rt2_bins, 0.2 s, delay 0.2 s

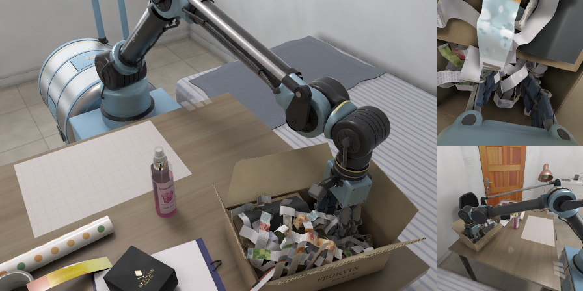R 1130 124 790, 1 -1 -100, -96 27 -1, 62. Camera 1433 -393 1468, -63 43 -64, 56 83 0

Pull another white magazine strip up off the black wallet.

0 128 128 129 128 128 129 204
